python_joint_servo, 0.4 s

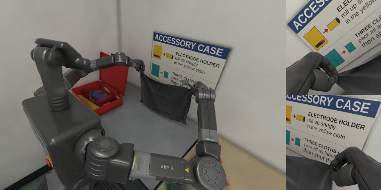R joints 78 54 -53 91 75 -46 32, 633 -234 1133, 36 49 -79, 90 6 44, 0, tips 16 45 122, 22 56 125, 4 54 124, -13 51 122, -28 53 110. L joints 93 41 -70 99 43 -71 55, 631 163 1132, 44 -3 -90, -90 6 -44, 0, tips 15 -47 121, 21 -56 125, 4 -56 124, -13 -53 122, -27 -55 109. Torso joints 276. Base. Camera -92 -469 1559, 64 54 -55, 67 -74 5
right.servo_j([1.363, 0.943, -0.925, 1.587, 1.313, -0.809, 0.563])
right.gripper.move(0.000)
right.move_thumb(0.016, 0.045, 0.122)
right.move_index(0.022, 0.056, 0.125)
right.move_middle(0.004, 0.054, 0.124)
right.move_ring(-0.013, 0.051, 0.122)
right.move_little(-0.028, 0.053, 0.110)
left.servo_j([1.624, 0.713, -1.226, 1.726, 0.744, -1.231, 0.957])
left.gripper.move(0.000)
left.move_thumb(0.015, -0.047, 0.121)
left.move_index(0.021, -0.056, 0.125)
left.move_middle(0.004, -0.056, 0.124)
left.move_ring(-0.013, -0.053, 0.122)
left.move_little(-0.027, -0.055, 0.109)
torso.move(0.276)
base.move(0.000, 0.000, 0.000)

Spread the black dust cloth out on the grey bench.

right.move_thumb(0.017, 0.057, 0.117)
right.move_index(0.021, 0.046, 0.121)
right.move_middle(0.004, 0.051, 0.123)
right.move_little(-0.028, 0.054, 0.110)
left.move_thumb(0.017, -0.056, 0.117)
left.move_index(0.020, -0.049, 0.121)
left.move_middle(0.004, -0.054, 0.123)
